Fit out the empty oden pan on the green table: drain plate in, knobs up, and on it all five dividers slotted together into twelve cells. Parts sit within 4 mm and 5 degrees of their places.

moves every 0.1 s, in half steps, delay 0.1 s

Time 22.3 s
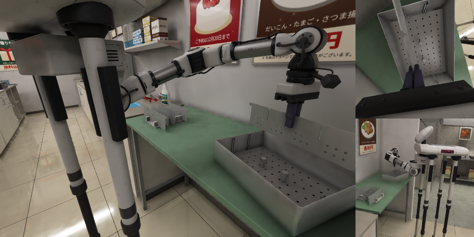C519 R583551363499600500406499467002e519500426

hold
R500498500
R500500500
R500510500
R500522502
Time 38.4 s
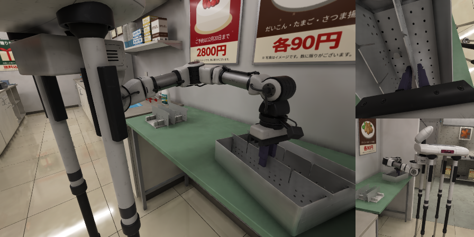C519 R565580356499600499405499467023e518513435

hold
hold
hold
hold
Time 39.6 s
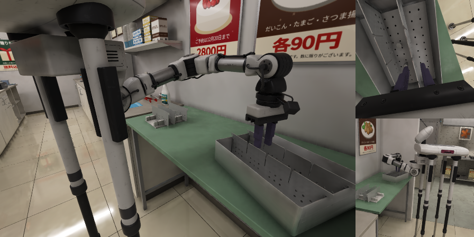C519 R562565363500600499406500467030e513505440

R430502616e406498596
R430502616500496500500e398504590
R428504616500494502500e388504584
R428504618500494502500e382508574
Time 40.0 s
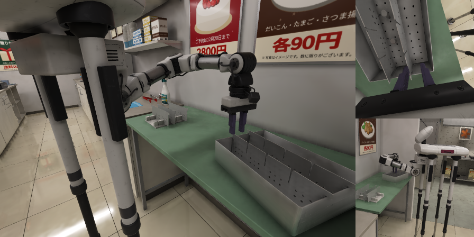C519 R548564385501600499407500464030e494504459

R428504618502496502500e376508566
R430504618502496500500e372514556
R430504616500494500500e368516546
R428504616500494502500e364518536
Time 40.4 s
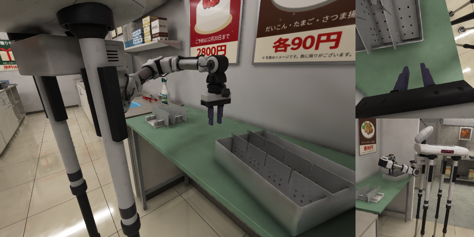C519 R534564409500600499408500460030e469506473

R428504616502496502500e366520524
R428504616502496502500e368524514
R430502618500494502500e370522504
R428502616500494502500e376520494
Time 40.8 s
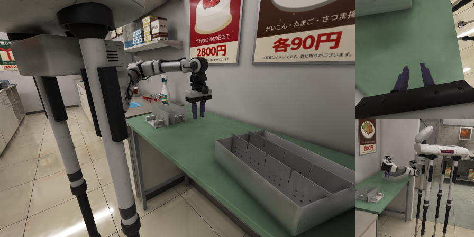C519 R520565432500600499410500457030e442511478

R428502616502494500500e382522486
R428502616502496500500e392522480
R428502616500496502500e404518476
R428504616500494502500e420518474
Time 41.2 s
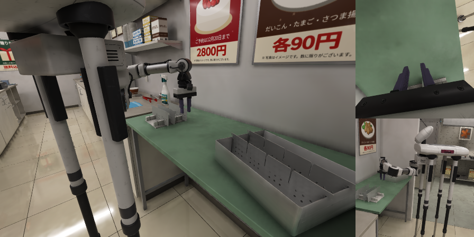C519 R506565456501600499411500454030e417515476

R430504616e426512472
R430502616502494500500
R428502614
R428502616502494500500e460510480
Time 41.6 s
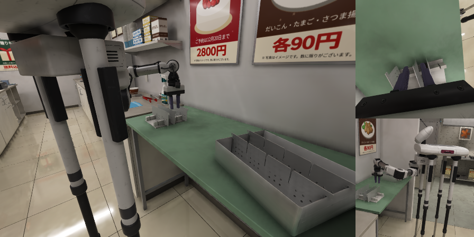C519 R492566479500600499413500451030e402518471

R430504614e470506484
R432502612502494500500e480500488
R440502598
R450500584500496502500
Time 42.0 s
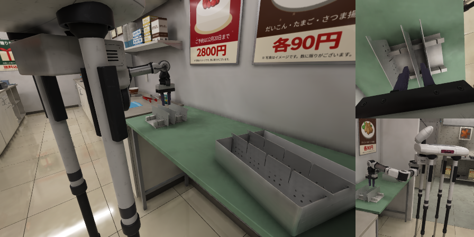C519 R478567502500600499415500448030e395520467

R466500558
R480502536502498500500
R492500516
hold
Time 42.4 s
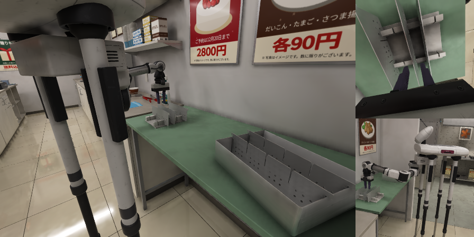C519 R470567515500600499416499446030e394521467

R500500500
hold
R500500500
R504504496
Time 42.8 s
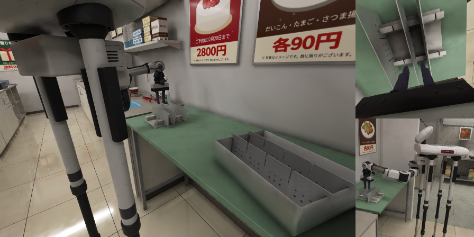C519 R469567516500600500416500446030e394522467

R510514486
R520528472e502506502
R526540458
R528544454
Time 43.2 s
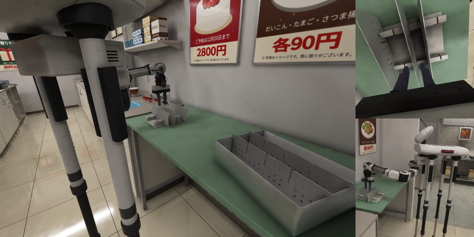C519 R472570513500600500416500446030e394523467

R526544458
R520538472
R510532484
R504520494
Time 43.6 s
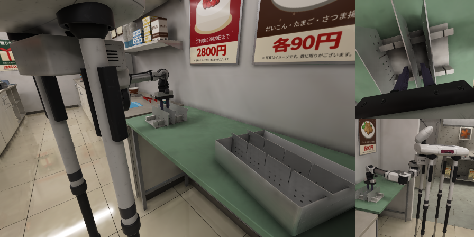C519 R477579505500600500416500446030e394527467

R500510498
hold
hold
R500500500498500500470
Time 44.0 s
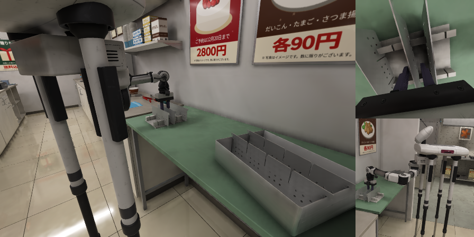C519 R477581504500600500416500446030e394528467

hold
hold
hold
hold
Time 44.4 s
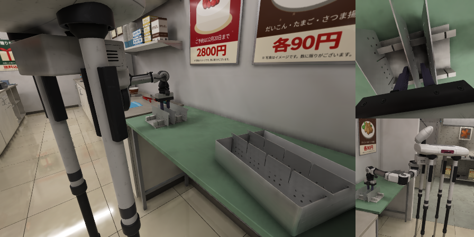C519 R477581504500600499416500446023e394529467

hold
hold
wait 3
R500486502
R500468502e502476500
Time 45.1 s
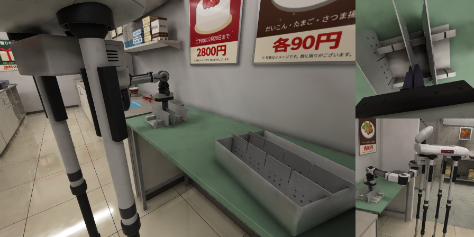C519 R477581504500600499416499446002e394529467

R500446500
R502430498
R500410500
R502400498e510442500
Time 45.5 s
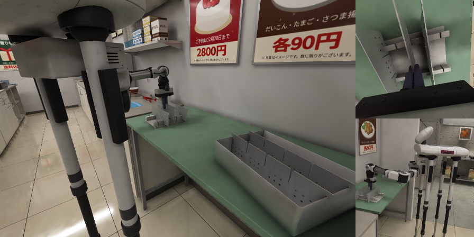C519 R477572505500600499416500446002e395523467

R508406490500498500500e508424494
R518426476500494500500e510424492
R536456448500486500500e514448496
R556474420500478500500e522464502
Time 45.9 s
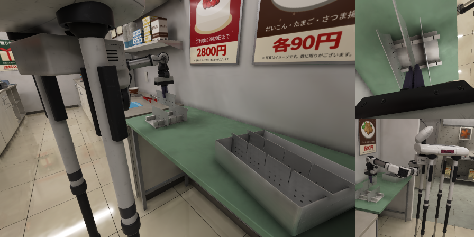C519 R478554503500600499417500444002e396510466

R570488400500474500500e530472508
R576496392500472500500e540472512
R576500390500472500500e548480518
R576500390500470500500e558486522
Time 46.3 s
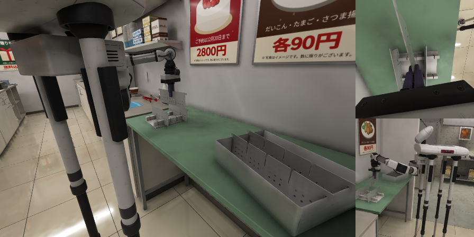C519 R491551484500600499428500431002e402504468

R576498390500470498500e568480520
R578498388498472498500e576468516
R578500388498472498500e588472516
R578500390498472500500e600484518
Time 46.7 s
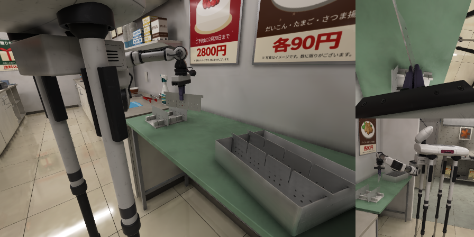C519 R506551462500600500443500418002e415499471

R576500390500470500500e612508522
R576498390500470500500
R576498388500472498500e624506506
R578498390500472498500e628500494
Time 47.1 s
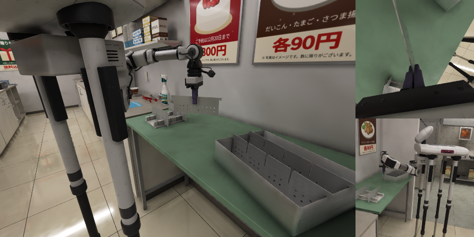C519 R521551439500600500462500408002e437497475

R578500390498472498500e628504486
R576500390498470500500e632506474
R576498390500470500500
R576498390500470500500e628506454
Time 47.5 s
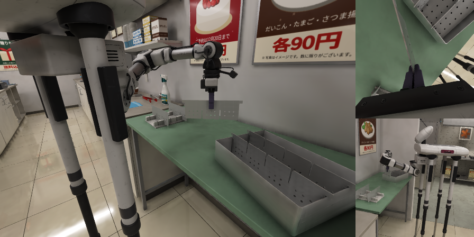C519 R536551417500600500481500402002e464498472

R576496390500472498500e624512446
R576500390498472498500e616508436
R576500390498470498500e606492422
R576498390500470500500e598486412
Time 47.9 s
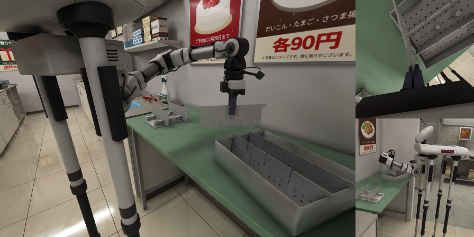C519 R551552395500600500501500400002e489499461

R574496390500472500500e590490406
R572498394500472498500e580494406
R564498408498476498500e564498416
R554498426498480498500e550498426
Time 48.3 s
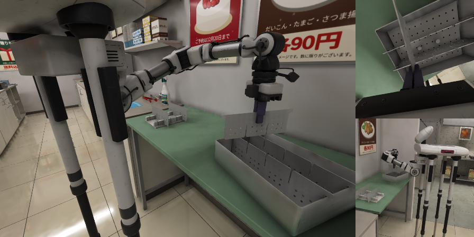C519 R566552372499600500522501402002e508497442

R538498450500486500500
R524498470500492498500
R510496488500496498500
hold
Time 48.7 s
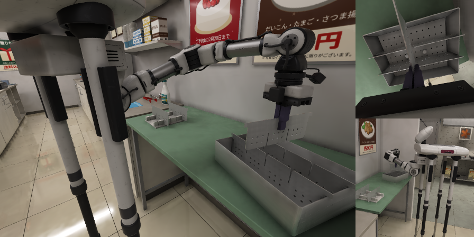C519 R574552360500600500532500405002e516498430

R500498502
hold
hold
R500510500
R500522500
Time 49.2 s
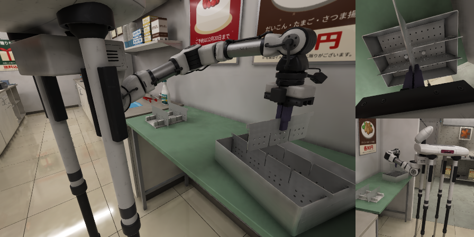C519 R575552360500600500533500406002e516498430

R500530500
R500528500
R500526500
R500526500
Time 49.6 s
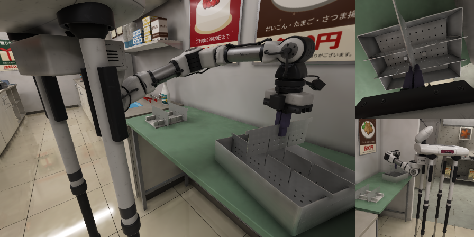C519 R575557360500600500533500406002e517500430

R500526500e502508502
R500526500e502508502
R500532500e504514502
R498542500e506520502
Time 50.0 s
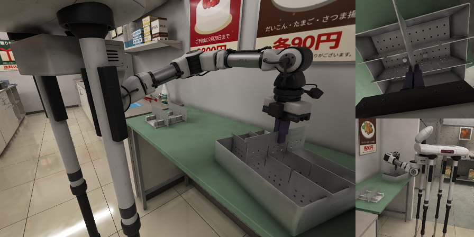C519 R575563360500600500533500406002e517503431

R500552500e506522502
R500552500e506524502
R500548500e506522500
R500540500e504520502
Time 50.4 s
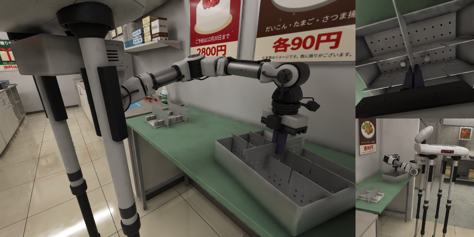C519 R575573360500600500533500406002e519507431

R498528500e504514500
R500518500e502508500
R500508500
R500502500
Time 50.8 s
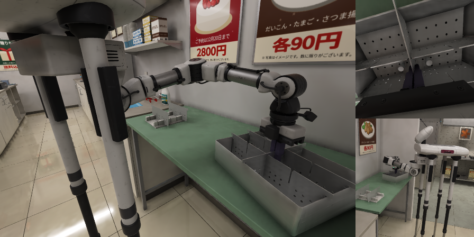C519 R574580360500600500533500406002e519510432

hold
hold
R500502500500500500528
hold
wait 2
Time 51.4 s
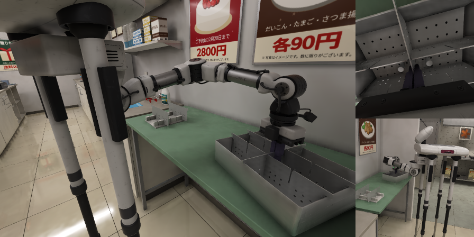C519 R574580360500600500533500406002e519510432

hold
hold
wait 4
R500484500
R500466500
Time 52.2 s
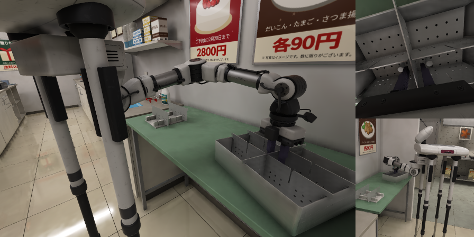C519 R574580360500600500533500406030e519511432

R498442502
R494430510500502500500e486462506
R478434532500508500500e472460528
R458452556500514500500e456468554
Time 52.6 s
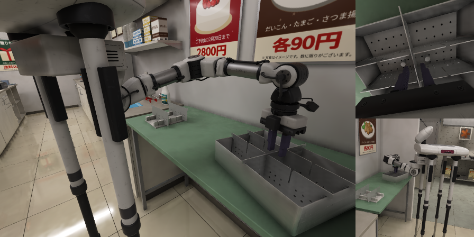C519 R574570361500600500532500405030e518506432

R436474584500522500500e438484582
R424490600500526500500e420492596
R416502610500528502500e408500600
R414504610502528502500e400504594
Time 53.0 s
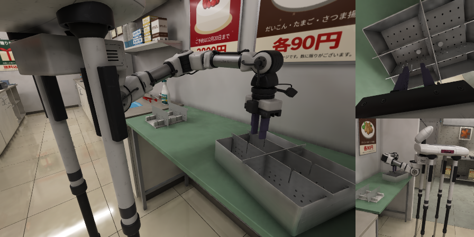C519 R563563376501600500519500402030e506501447

R414504610502528502500e392508588
R414504610500528502500e386514580
R416504610500528502500e378516572
R416504610500528500500e372520562
